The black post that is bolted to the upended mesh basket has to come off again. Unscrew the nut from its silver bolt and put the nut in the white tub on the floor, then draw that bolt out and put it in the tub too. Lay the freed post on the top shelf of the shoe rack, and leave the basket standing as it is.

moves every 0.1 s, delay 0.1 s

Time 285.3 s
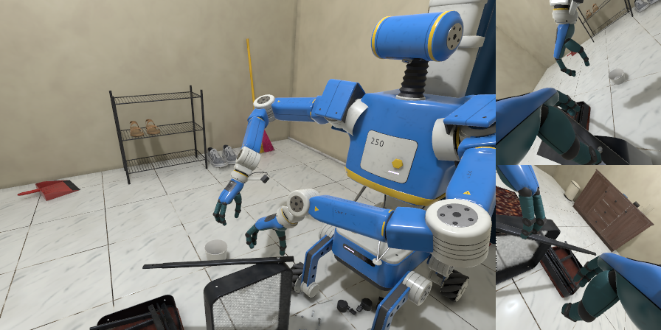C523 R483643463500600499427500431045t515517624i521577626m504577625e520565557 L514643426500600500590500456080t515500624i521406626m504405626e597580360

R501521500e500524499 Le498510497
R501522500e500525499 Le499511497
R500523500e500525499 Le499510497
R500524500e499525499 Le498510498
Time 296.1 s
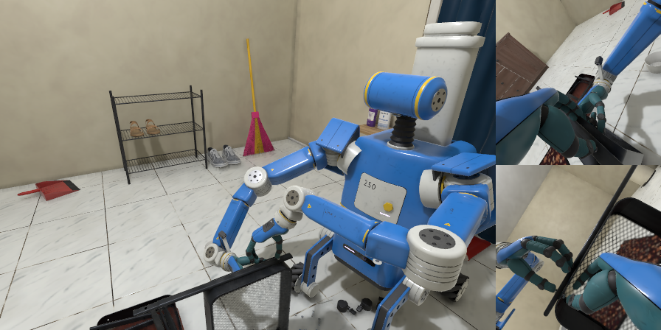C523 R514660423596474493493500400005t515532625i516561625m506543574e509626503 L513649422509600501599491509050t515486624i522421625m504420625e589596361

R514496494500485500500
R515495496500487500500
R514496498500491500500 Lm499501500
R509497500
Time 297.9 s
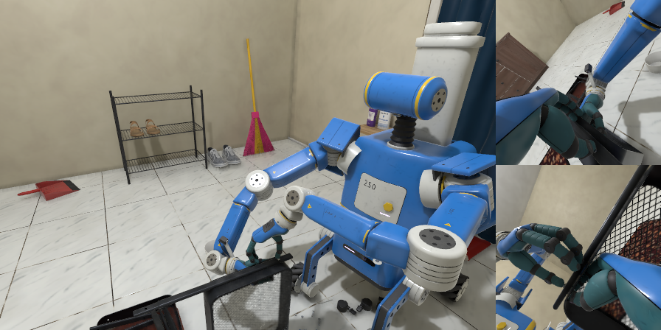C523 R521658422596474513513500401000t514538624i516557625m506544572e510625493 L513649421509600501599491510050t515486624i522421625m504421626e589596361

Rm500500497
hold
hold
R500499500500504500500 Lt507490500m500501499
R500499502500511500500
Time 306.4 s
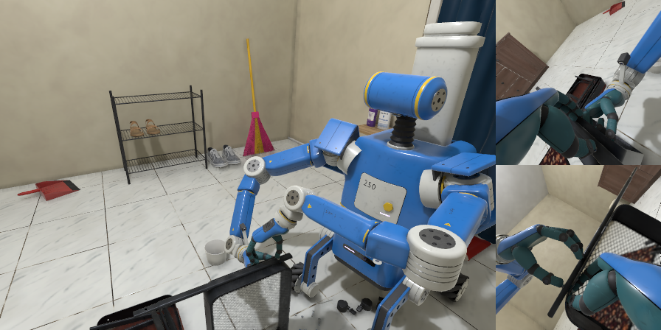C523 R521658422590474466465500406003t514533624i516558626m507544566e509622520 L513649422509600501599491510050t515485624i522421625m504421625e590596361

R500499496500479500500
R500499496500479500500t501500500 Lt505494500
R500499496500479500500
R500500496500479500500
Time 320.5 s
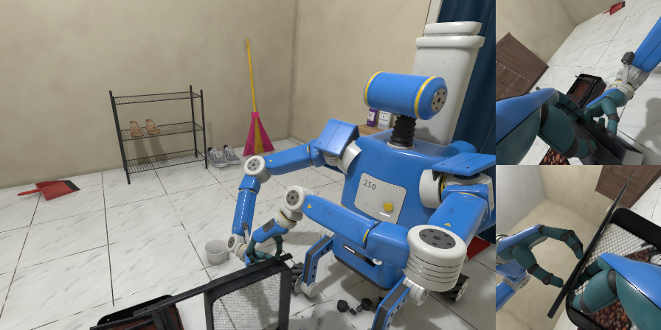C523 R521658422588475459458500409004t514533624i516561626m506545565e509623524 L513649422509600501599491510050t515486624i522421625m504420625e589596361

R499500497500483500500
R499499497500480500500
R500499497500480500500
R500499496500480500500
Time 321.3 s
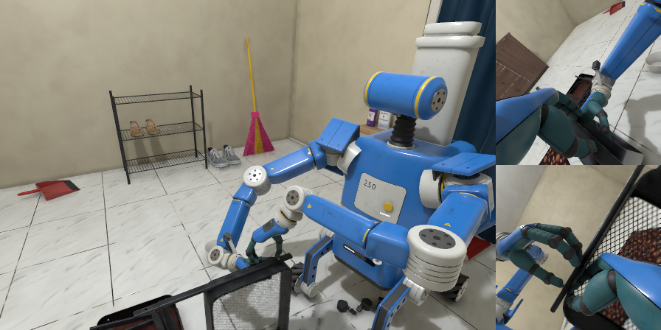C523 R521658422596474506506500400007t514531624i516561626m506545565e510625495 L513649422509600501599491510050t515486624i522421625m504420625e589596361

R501499497500484500500
Rt501500500
Rt500501500i499501500m500500501
Rt500501500 Lt504493500
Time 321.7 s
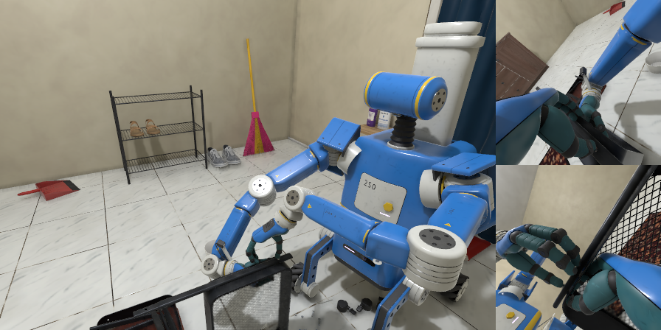C523 R521658422594474523524500403007t515531625i516561626m506545565e513627486 L513649422509600501599491510050t515486624i522421625m504420625e589596361

Rt500501500
Rt501506500i501493500m500499508
hold
Rt501506500i501492499
Rt500506500i500495499 Lt504493500
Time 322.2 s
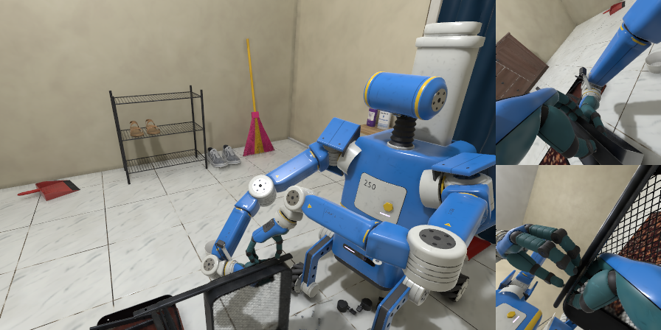C523 R521658422594474523524500403001t515535625i516558627m506544572e513627486 L513649422509600501599491510050t515486624i522421625m504420625e589596361

Rt501503499i501493498
Rt501507497i502490496m500500498
Rt501506497m500500497
Rt501505498i501492497m500500497
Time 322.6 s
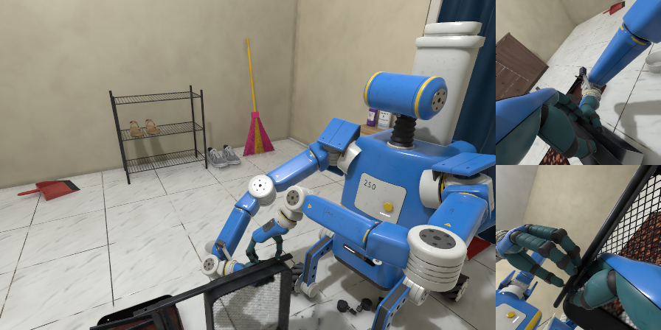C523 R521658422594474523523500403000t515537625i516556626m506543573e513627486 L513649422509600501599491510050t515486624i522421625m504420625e589596361

Ri500494499m500500497
Rt500504499i500495499m500500497
hold
hold
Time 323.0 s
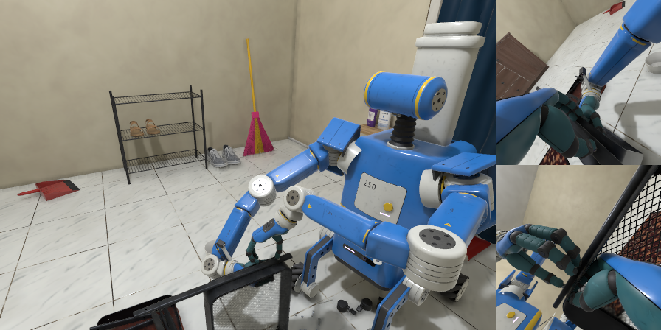C523 R521658422594474523523500403000t515536624i516555626m506543569e513627486 L513649422509600501599491510050t515485624i522421625m504420625e589596361

Lt503494500
R499500501500507499500
R499500502500515499500
R499500504500520500500
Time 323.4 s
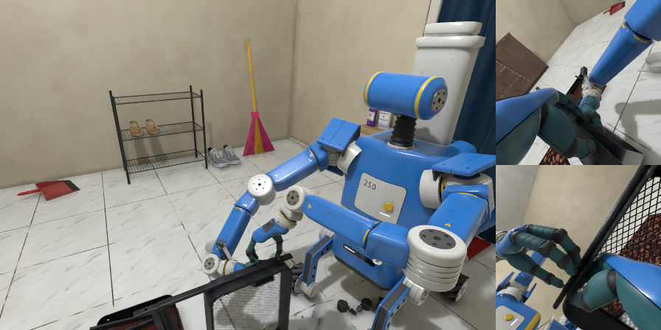C523 R521658422595474518518500402000t515536624i516555626m506543568e512627488 L513649422509600501599491510050t515486624i522421625m504420625e589596361

R500499504500520500500
R500499504501520500500t501506498i501494498
R500499504501521500500m500501499
R500499504500521500500t502507498i501493498
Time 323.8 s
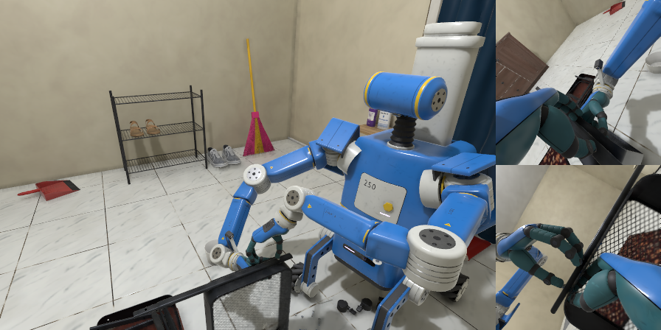C523 R521658422596474492492501400000t514536624i516555626m506543568e508624505 L513649422509600501599491510050t515486624i522421625m504420625e589596361

R501499504500520500500t503507498i502492497m500501498 Lt504493500
R501499503500520500500i501492497m500500498e504498534
R501499503500519500500
R501500502500513499500
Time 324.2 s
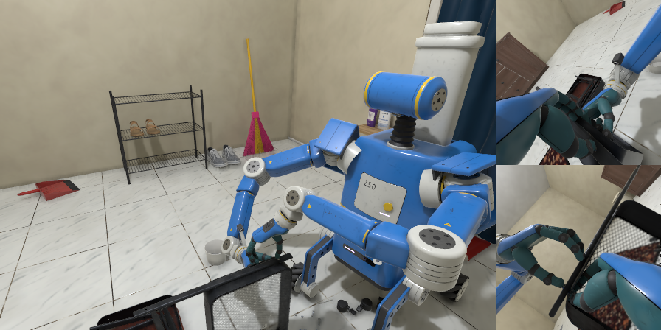C523 R521658422590475464462500407000t513537624i516555626m506544566e509623522 L513649422509600501599491510050t515486624i522421625m504420625e590596361

R501501501500506499500
R500501500
Lt504492500
hold
hold
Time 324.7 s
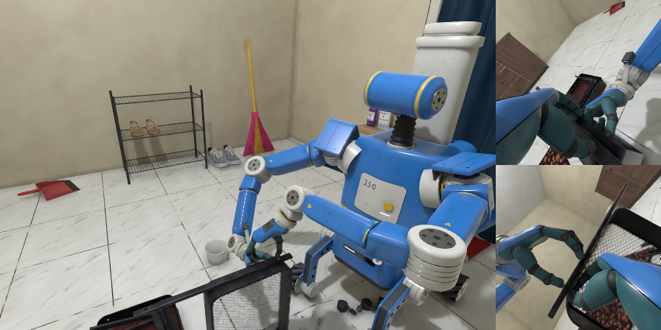C523 R521658422587474459457500410000t514537624i516555626m506544565e510623525 L513649422509600501599491510050t515485624i522421625m504420625e589596361

Rt502503499i501496499
Rt499500500i500499500
Rt500498500i500502500
Rt500496500i499504500
hold
Lt504492501
Rt501497500
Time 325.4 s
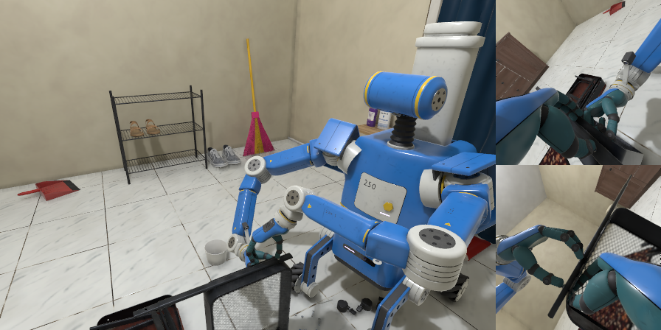C523 R521658423587474459458500409003t513534624i516559626m506544565e510623525 L513649422509600501599491510050t515485625i522421625m504420625e589596361

hold
R500500499500496500500t501497501
R499500498500488500500t501497501
R499500496500482500500t501496501
R499500496500479500500 Lt504492499
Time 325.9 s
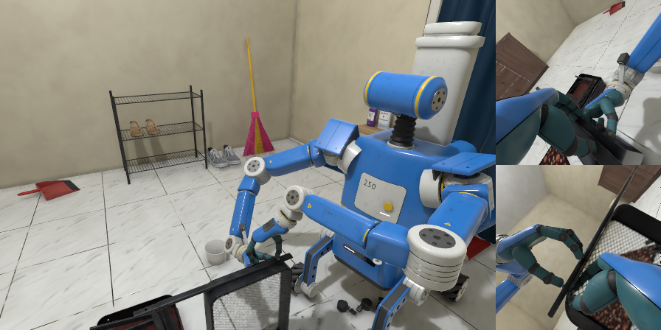C523 R521658422591474467466500406004t514533624i516559626m506544565e509623522 L513648422509600501599491510050t515485625i522421625m504420625e589595361

R500500496500479500500
R500499496501479500500
R500499496500479500500
R500499496500480500500
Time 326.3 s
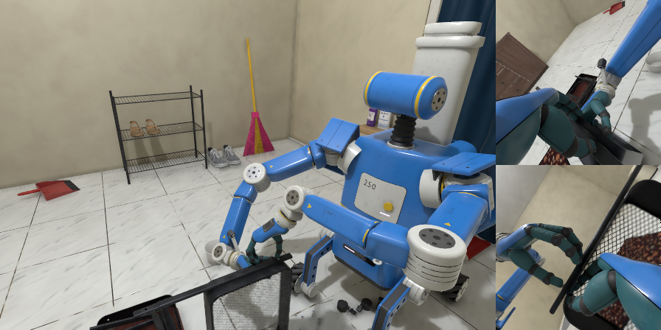C523 R521658422596474494494501400006t514530624i516559626m506544565e508624507 L513649422509600501599491510049t515485624i522421625m504420625e589595361

R500500496500480500500 Lt503493500
R500500496500479500500t501500500
R501500497500483500500t500501500
Rt500503500i500502500m500500502 Lt504493500
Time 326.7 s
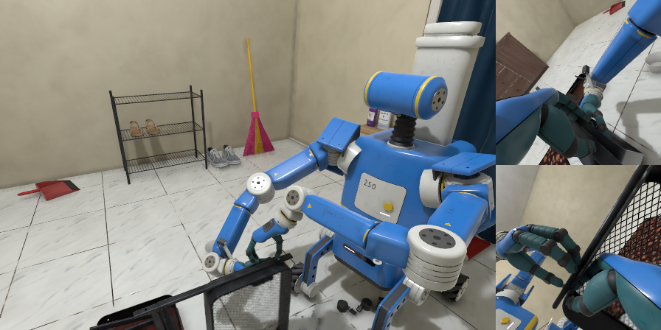C523 R521658422595474520521500402007t515530624i516559626m506544565e511627490 L513649422509600501599491510050t515485624i522421625m504420625e589596361

Rm500501504
Rm500500504
Rm500500504
Rt501505500i501493500m500499506 Lt504493500
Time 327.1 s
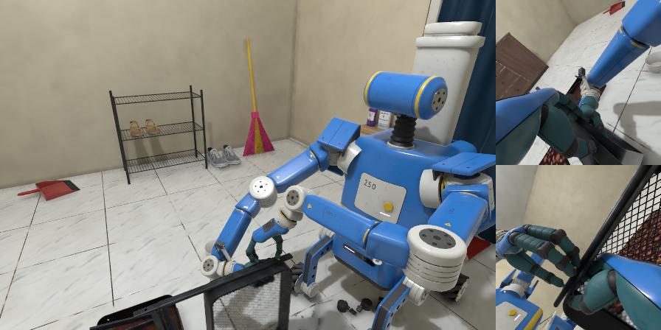C523 R521658422594474524525500403005t515532624i516561626m506544569e513628485 L513649422509600501599491510050t515485624i522421625m504420625e589596361

hold
Rt501505500i501492499
Rt500505500i500497499
Rt500501499i501494498
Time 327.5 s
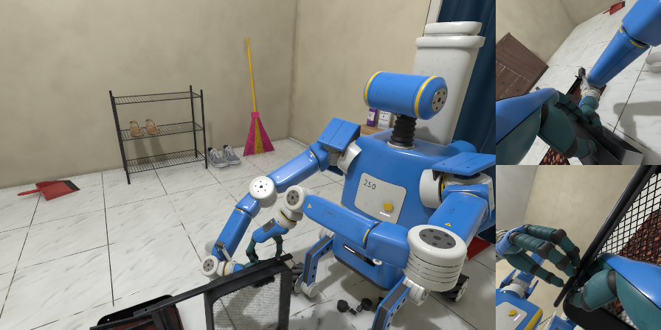C523 R521658422594474524525500403000t515536625i516557627m507543574e513628485 L513649422509600501599491510050t514486624i522421625m504420625e589596361

Rt500505498i501490497m500501499
Rt501506498i502489497m500500497 Lt505493500
Rm500500497
Rm500500497
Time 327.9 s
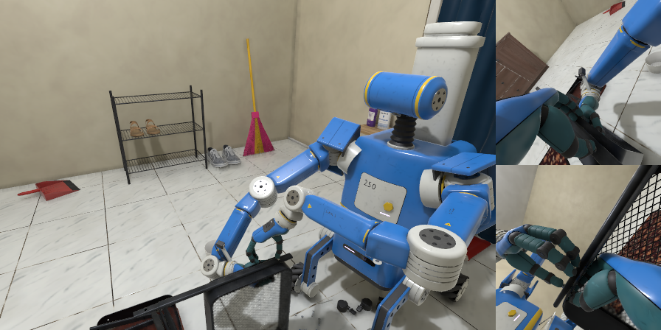C523 R521658422594474524525500403000t515537624i516556626m507543572e513628485 L513649422509600501599491510050t515485624i522421625m504420625e589596361

Rm500500497 Lt504494500
Rm500500497
Ri501492497m500500497
R500500500500501499500
R500500501500507499500m500501497
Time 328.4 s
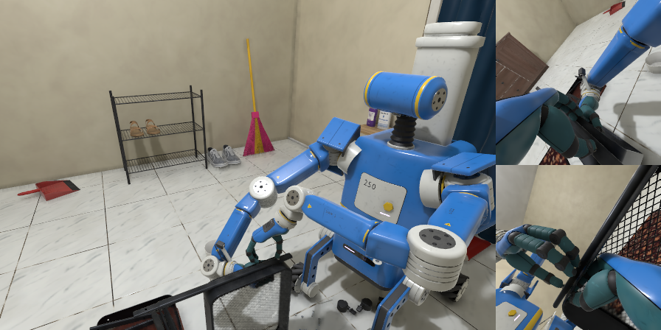C523 R521658422594474524525500403000t515536625i517555626m507543568e513628485 L513649422509600501599491510050t515485624i522421625m504420625e589596361

R499500503500515500500
R499499504500520500500
R499499505501521500500
R500499504501521500500e492490544
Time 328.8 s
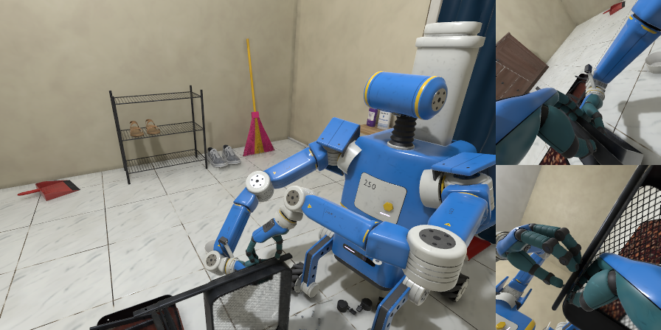C523 R521658422596474509510500400000t515536625i517554626m507544565e510626496 L513649422509600501599491510050t515485624i522421625m504420625e589596361

R500499504500521500500
R501499504500521500500
R501499504500521500500 Lt503494500
R501499503500521500500
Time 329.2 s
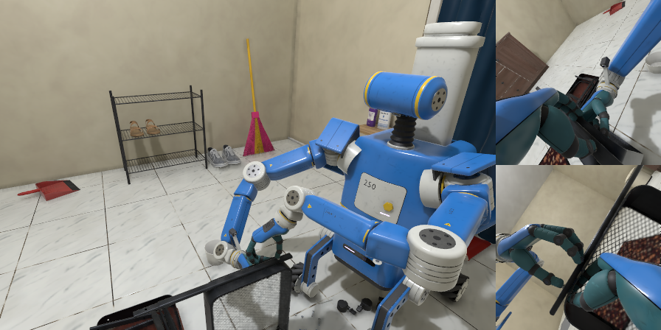C523 R521658422595474483482500402000t514536625i517554626m507544565e508623512 L513649422509600501599491510050t515486624i522421625m504420625e589596361

R501499503500520500500t504507498i501493498
R501500502500513499500
R501501501500506499500
Rt503505498i500494498
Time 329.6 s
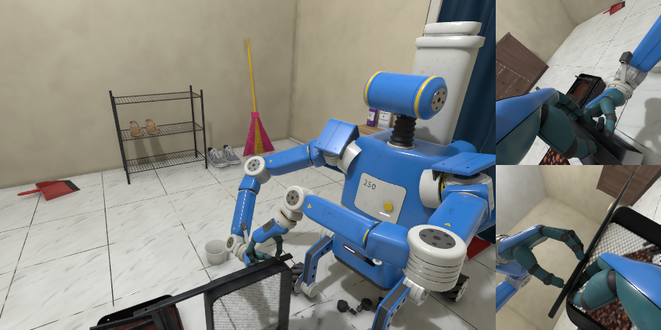C523 R521658423588474460459500409000t514537624i516555626m507544565e510623524 L513649422509600501599491510050t515486624i522421625m504420625e590596361

Rt503504499m500500501 Lt504493500
Rm500500502
hold
Ri501495499m500500502 Lt504492500
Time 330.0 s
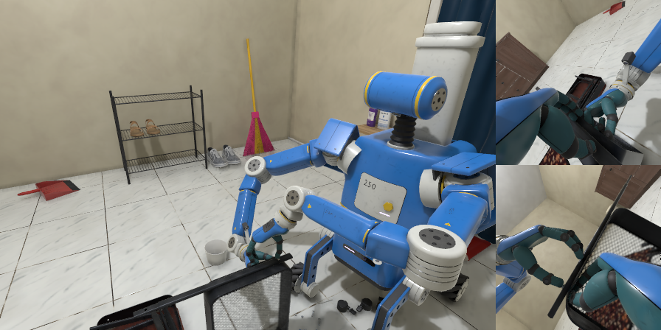C523 R521658422587474459458500409000t514536624i516555626m507544566e510623525 L513649422509600501599491510050t515486624i522421625m504420625e589596361

R498503501
R495507503500501500500 Lt505492501
R491511506501503500500
R487510508500504500500
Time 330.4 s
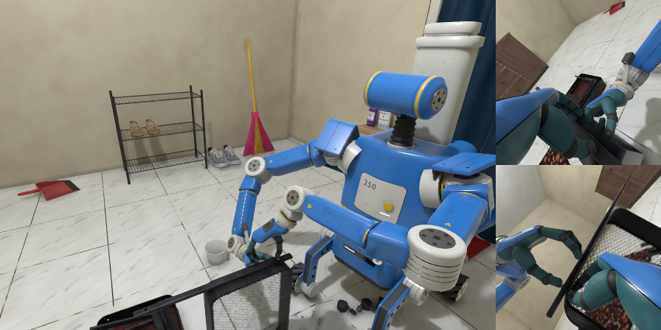C523 R520659423587474459457500410000t516536625i516555627m507544567e510624525 L513649422509600501599491510050t515486624i522421625m504420625e589596361

R484507510500505500500 Lt505492500
R484505512500506500500
R484505514501508500500
R485504514500508500500
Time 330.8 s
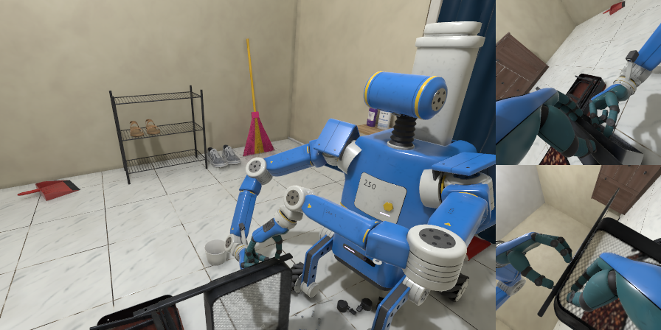C523 R514662427584474452450500413000t516536625i516555626m507544567e512625528 L513648422509600501599491510050t515485625i522421625m504420625e589595361

R486504514500508500500
R486504515500508500500
R491507506501509503500
R500512490501509509500
